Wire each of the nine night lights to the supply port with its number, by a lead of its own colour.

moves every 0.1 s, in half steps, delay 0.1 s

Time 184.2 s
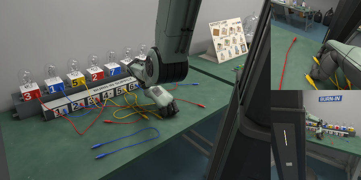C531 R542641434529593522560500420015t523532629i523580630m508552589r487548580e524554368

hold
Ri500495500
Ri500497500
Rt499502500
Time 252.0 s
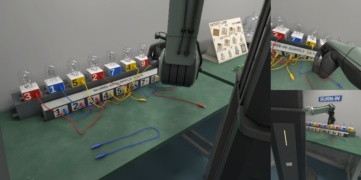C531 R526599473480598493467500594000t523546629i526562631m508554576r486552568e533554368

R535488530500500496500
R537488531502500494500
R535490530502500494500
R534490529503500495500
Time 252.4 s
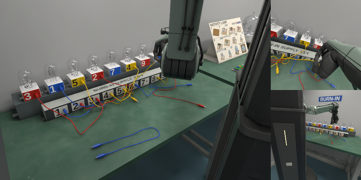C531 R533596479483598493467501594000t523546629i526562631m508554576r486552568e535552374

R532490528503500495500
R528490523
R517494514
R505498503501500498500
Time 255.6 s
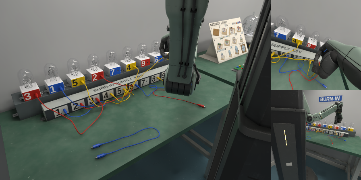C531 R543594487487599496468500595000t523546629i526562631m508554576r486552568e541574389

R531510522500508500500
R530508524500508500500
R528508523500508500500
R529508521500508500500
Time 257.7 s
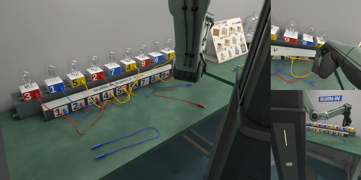C531 R563600504486599497488501599000t523546629i526562631m508554576r486552568e548568399

R491498503 B494500500
R490498505 B492500500
R486500507 B491500500
R481500507 B490500500
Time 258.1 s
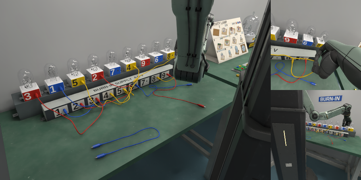C531 R563600503486599497488501599000t523546629i526562631m508554576r486552568e550568399

R478500508 B489500500
R477500509 B488500500
R477500509 B487500500
R475498510502500501500 B485500500
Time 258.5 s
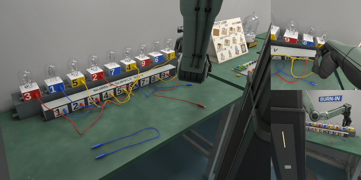C531 R563600504486599497488501599000t523546629i526562631m508554576r486552568e552568398

R472498510 B485500500
R474500512 B485500500
R471500512 B484500500
R471500512 B484500500
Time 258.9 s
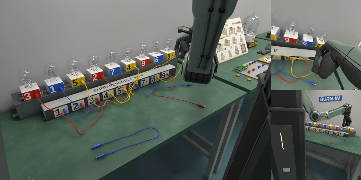C531 R563600503486599498488500599000t523546629i526562631m508554576r486552568e556568396

R472500510 B484500500
R472500510 B484500500
R472500510 B484500500
R474500512 B485500500
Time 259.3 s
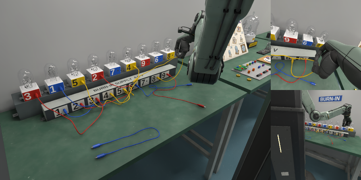C531 R563600503486599498488500599000t523546629i526562631m508554576r486552568e562568394

R474500512 B486500500
R475500510 B487500500
R477500509 B487500500
R480498509 B488500500
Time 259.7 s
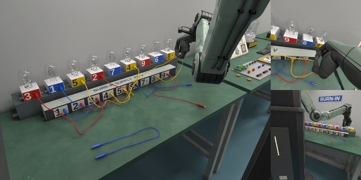C531 R563600503486599498488500599000t523546629i526562631m508554576r486552568e564567394

R481498507 B490500501
R484500506 B492500501
R487500506 B493500500
R490500505 B494500500
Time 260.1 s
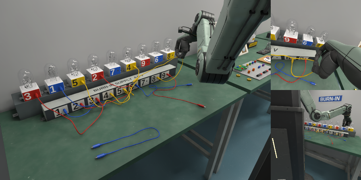C531 R563600503486599498487500599000t523546629i526562631m508554576r486552568e567567393

R493500503 B496500500
B498500500
R497498501
hold
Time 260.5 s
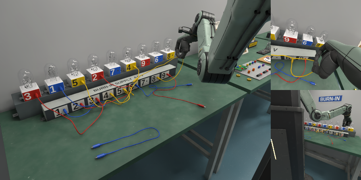C531 R564600503486599498488500599000t523546629i526562631m508554576r486552568e568567393

hold
hold
hold
R500498500
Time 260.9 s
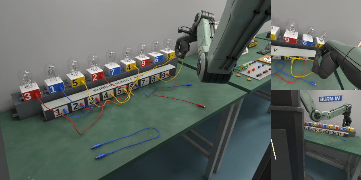C531 R563600503486599498488500599000t523546629i526562631m508554576r486552568e568566393

Re501508503
Re501518506
Re500524507
Re502526508
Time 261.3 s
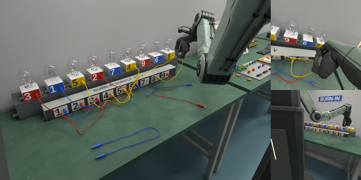C531 R563600503486599498488500599000t523546629i526562631m508554576r486552568e568568393

Re501528510
Re502528511
Re502526511
Re501522510
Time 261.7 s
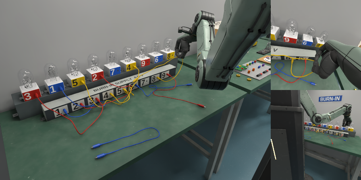C531 R563600503486599498488500599000t523546629i526562631m508554576r486552568e568575395

R500500500e500516507
Re501510503
hold
hold
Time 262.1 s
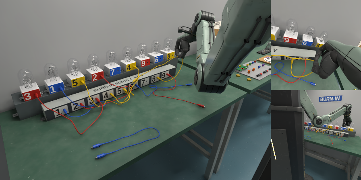C531 R563600503486599498488500599000t523546629i526562631m508554576r486552568e569578397

R516510494
R530520486500498500500
R537524483500496500500
R540526483500496500500
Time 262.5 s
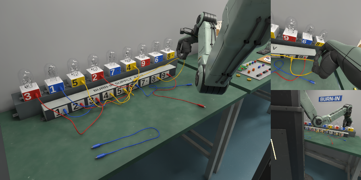C531 R566602502486599498487500599000t523546629i526562631m508554576r486552568e570579396

R538530482500496500500
R535532482500496500500
R532536480500496500500
R529538478500496500500
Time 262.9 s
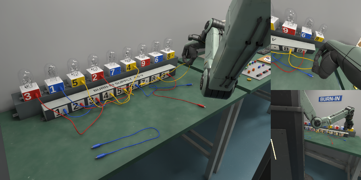C531 R576610498486599498483500599000t523546629i526562631m508554576r486552568e574582391

R526540479500496500500
R521542478500494500500
R519542479501494498500
R516542479501496498500
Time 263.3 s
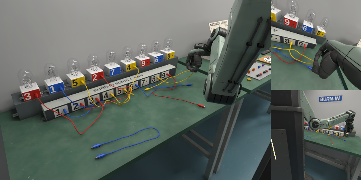C531 R581619493486599497479500598000t523546629i526562631m508554576r486552568e575584386

R515542476498496499500
R514540478500494500500
R513540480500494500500
R513540480500496500500
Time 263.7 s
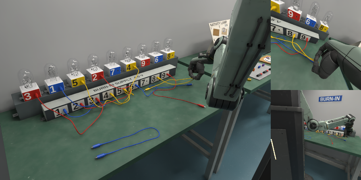C531 R584627489486599497476500597000t523546629i526562631m508554576r486552568e576586382

R513538480500496500500
R511538479500496500500
R510534480500496500500
R508528484500496500500
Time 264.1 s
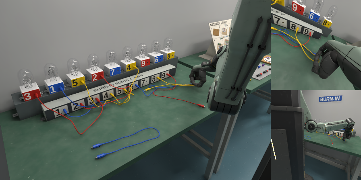C531 R587636484486599496473500596000t523546629i526562631m508554576r486552568e576587379

R505516492
hold
hold
hold
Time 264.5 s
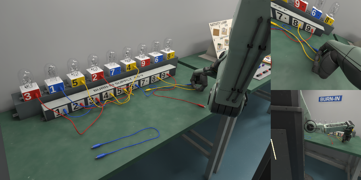C531 R588640482486599496471500596000t523546629i526562631m508554576r486552568e576588377

hold
R498504499i500492495
R500506500t500504497i499498497m500500503r501499502
R500506500t500495499i499508499m500500507r501497508
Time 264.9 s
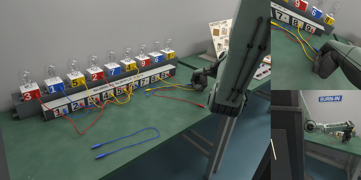C531 R588640482486599496471500596000t522546629i525562631m508554576r486552568e576588377

R497500501t500489501i498515500m500499510r500498507
R485492497t500488501i498515500m500499505r500498508
R473482494t500493500i499508500m500500503r500499506
R468466494m500500505
